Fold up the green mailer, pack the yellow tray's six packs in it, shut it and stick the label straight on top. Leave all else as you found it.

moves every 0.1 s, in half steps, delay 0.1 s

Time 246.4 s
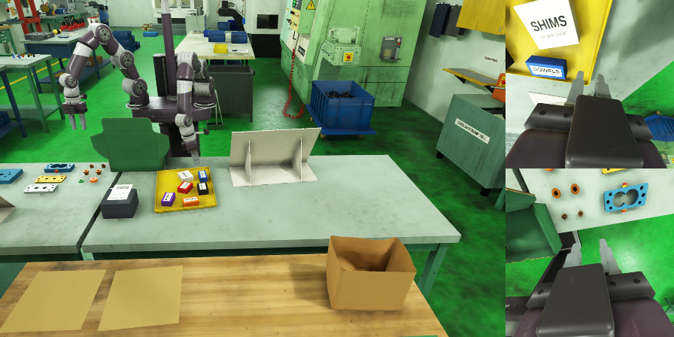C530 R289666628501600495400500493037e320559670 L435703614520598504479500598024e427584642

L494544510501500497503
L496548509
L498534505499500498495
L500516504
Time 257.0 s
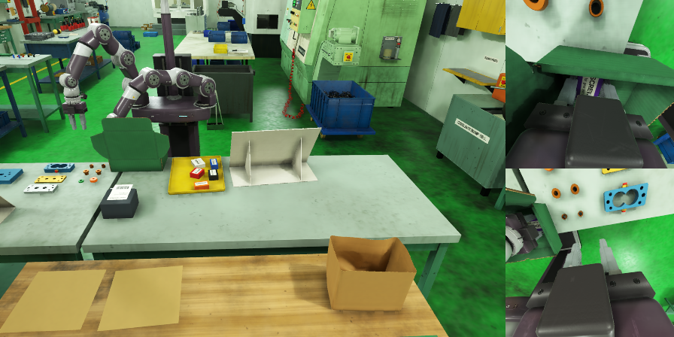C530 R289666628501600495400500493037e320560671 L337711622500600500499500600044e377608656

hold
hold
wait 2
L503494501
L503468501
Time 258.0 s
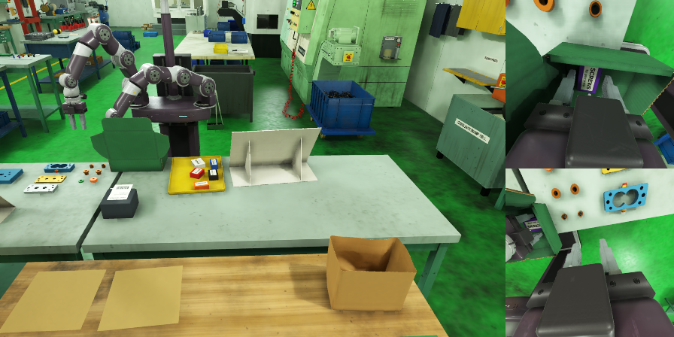C530 R289666628501600495400500493037e320560670 L338702622499600500499500600053e379601658

L601448514
L627478517
L634492518501500497506
L635498520
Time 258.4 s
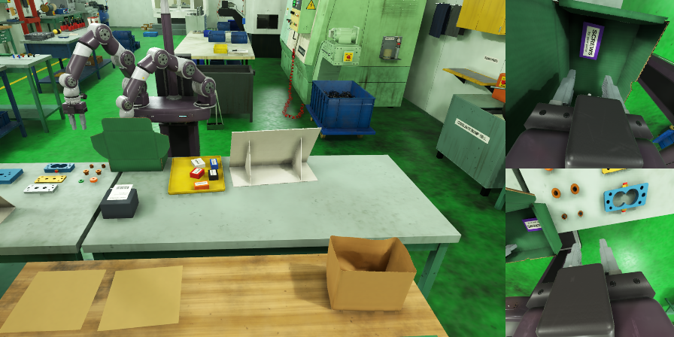C530 R289666628501600495400500493037e320560670 L355689625499600499499501600053e391583661

L633498521501498497510
L633498521501484497500
L633498521501468497505
L635500520501448497500
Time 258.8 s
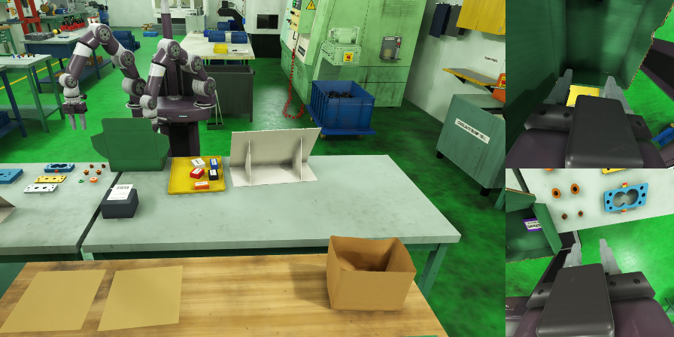C530 R289666628501600495400500493037e320560670 L382689629499600499495500600064e405574661

Re500502500 L634500518501434497505e569476490
L631504504501426497500
L623508483501426497500
L602518445501426497500
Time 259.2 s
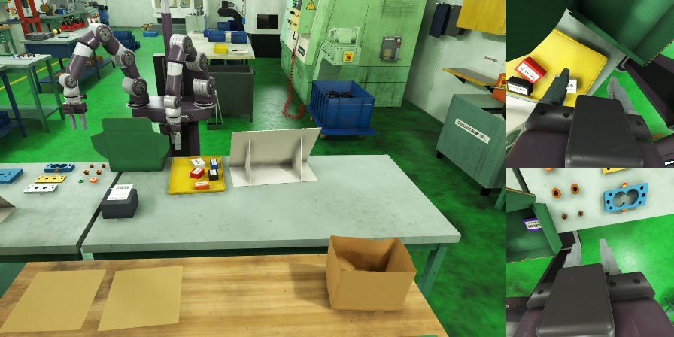C530 R289666628501600495400500493037e320560670 L409689632499600500453500588074e419569660

L578526410501426497500
L564530390501428497500
L556530389499434498505
L544524409498456496500
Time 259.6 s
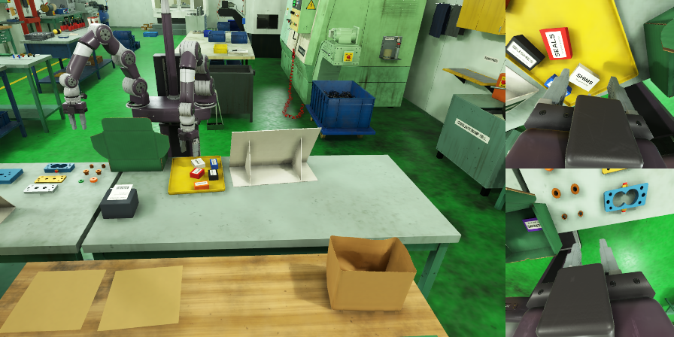C530 R289666628501600495400500493037e320560671 L427694616499600501415499553074e430576649

L531518437
L516508470497498499497
L507502492
hold
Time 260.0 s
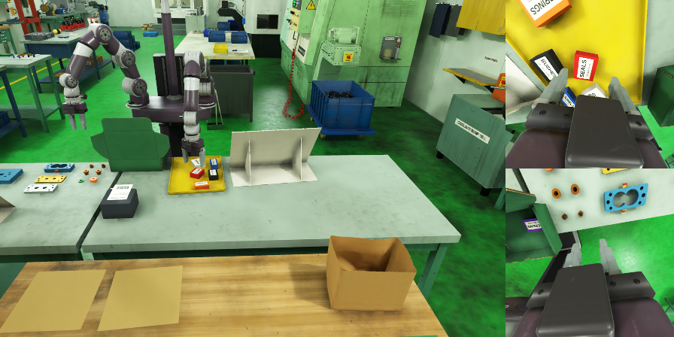C530 R289666628501600495400500493037e320560671 L434698602500600501407500536076e434584642

hold
hold
hold
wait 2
L510520502500500500491
